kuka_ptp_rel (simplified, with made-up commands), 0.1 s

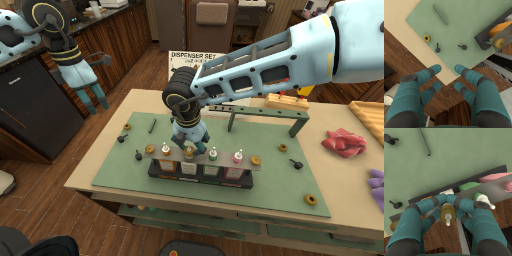R joints 134 -1 -121 99 -55 62 10, 400 46 167, 14 -5 -99, -33 -94 0, 0, tips 18 -9 126, 19 3 124, -19 21 131, -19 -21 130. L joints 124 68 -106 101 -75 104 -98, 446 347 259, 0 1 -100, -65 -76 0, 23, tips 19 19 131, 19 -20 131, -19 -20 131, -19 20 131. Torso joints 700. Base. Camera 132 12 548, 66 9 -75, 13 -99 0

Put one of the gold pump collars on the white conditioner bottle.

R: PTP_REL {A1 1.30, A2 -1.53, A3 -1.61, A4 -0.91, A5 3.64, A6 0.06, A7 9.56}
L: PTP_REL {A1 -0.05, A2 0.07, A3 -0.03, A4 0.09, A5 -0.05, A6 -0.08, A7 0.01}
